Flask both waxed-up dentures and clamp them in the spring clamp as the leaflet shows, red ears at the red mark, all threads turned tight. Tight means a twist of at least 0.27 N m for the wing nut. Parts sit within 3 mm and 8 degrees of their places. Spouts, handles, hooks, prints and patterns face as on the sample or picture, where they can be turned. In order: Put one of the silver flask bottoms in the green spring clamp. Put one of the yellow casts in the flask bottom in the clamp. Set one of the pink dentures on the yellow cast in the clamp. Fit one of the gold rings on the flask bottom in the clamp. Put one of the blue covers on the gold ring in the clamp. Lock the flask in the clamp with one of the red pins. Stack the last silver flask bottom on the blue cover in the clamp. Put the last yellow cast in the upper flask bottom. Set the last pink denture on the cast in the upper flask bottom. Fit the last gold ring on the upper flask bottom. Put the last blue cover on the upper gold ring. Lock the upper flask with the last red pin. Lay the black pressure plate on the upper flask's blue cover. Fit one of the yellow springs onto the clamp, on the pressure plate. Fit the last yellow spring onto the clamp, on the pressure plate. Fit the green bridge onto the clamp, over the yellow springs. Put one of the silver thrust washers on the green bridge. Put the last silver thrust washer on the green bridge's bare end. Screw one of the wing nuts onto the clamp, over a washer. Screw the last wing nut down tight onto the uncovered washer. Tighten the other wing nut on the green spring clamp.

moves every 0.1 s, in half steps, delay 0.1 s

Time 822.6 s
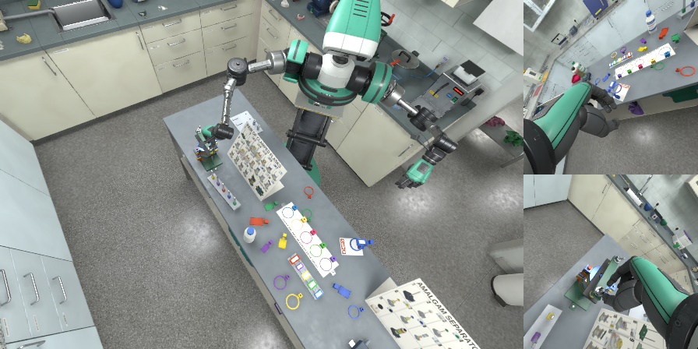C562 R464749421500600501425499566007t514530624i516561625m507544573r490541564l478539558e490695491 L679724369500600500562500578018t515469624i523436625m506437625r490460566l478461559e727715454

R500496502498402500500m500500501r500500501e474492589
R502498502500398500500i499501500l501500501
R502494500498398500500r500500501
R502500502498398500500
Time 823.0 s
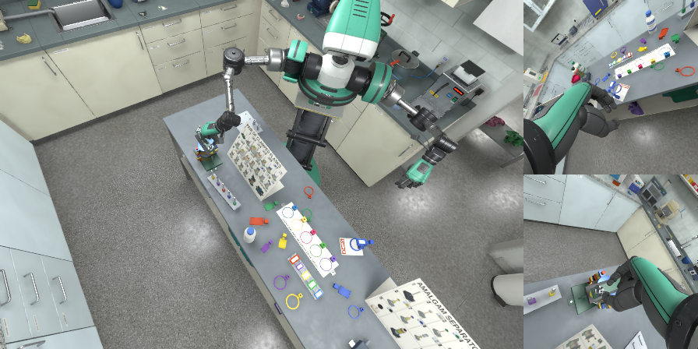C562 R464748421500600501400500502007t515531624i515562625m507544574r490541565l478539559e485695509 L679724369500600500562500578018t515469624i523436625m506437625r490460566l478461559e727714454

R500498502498396500500
R498496500498396500500
R498496500498396500500
R498496500496398500500
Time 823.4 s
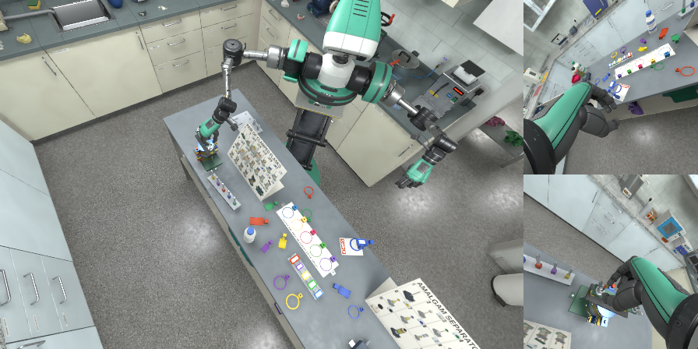C562 R464748421500600501419501441007t515531624i515562625m507544574r490541566l479539560e485697522 L679724370500600500562500578018t515469624i523436625m506437625r490460566l478461559e727715454

R496496500496402500500
R496498500498406498500
R496496498498406498500
R498496498498406500500
